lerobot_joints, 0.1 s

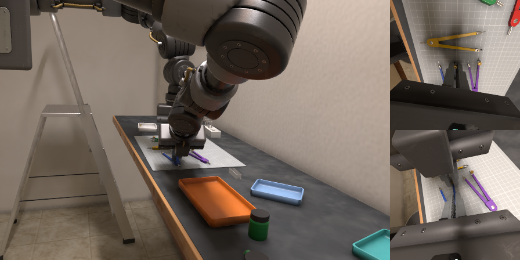R joints 72 41 -111 114 -14 -16 -110, 473 -78 18, 26 70 -67, 94 -35 0, 5. L joints 95 -11 -123 82 -57 10 70, 489 -34 23, 0 0 -100, 91 -41 0, 7. Torso joints 745. Base. Camera 105 -786 257, 50 84 -21, 87 -50 6
{"right_j1.pos": 72.0, "right_j2.pos": 41.2, "right_j3.pos": -110.6, "right_j4.pos": 113.5, "right_j5.pos": -13.8, "right_j6.pos": -16.2, "right_j7.pos": -109.7, "right_grip.pos": 4, "left_j1.pos": 95.4, "left_j2.pos": -10.7, "left_j3.pos": -123.2, "left_j4.pos": 81.6, "left_j5.pos": -56.6, "left_j6.pos": 10.2, "left_j7.pos": 69.8, "left_grip.pos": 6, "t1.pos": 744.6, "forward.pos": 0.0, "left.pos": 0.0, "turn_left.pos": 0.0}

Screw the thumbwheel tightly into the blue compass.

{"right_j1.pos": 72.2, "right_j2.pos": 41.2, "right_j3.pos": -110.6, "right_j4.pos": 113.7, "right_j5.pos": -14.0, "right_j6.pos": -16.2, "right_j7.pos": -109.5, "right_grip.pos": 0, "left_j1.pos": 96.4, "left_j2.pos": -11.2, "left_j3.pos": -124.5, "left_j4.pos": 82.5, "left_j5.pos": -55.2, "left_j6.pos": 10.3, "left_j7.pos": 41.6, "left_grip.pos": 0, "t1.pos": 743.4, "forward.pos": 0.0, "left.pos": 0.0, "turn_left.pos": 0.0}
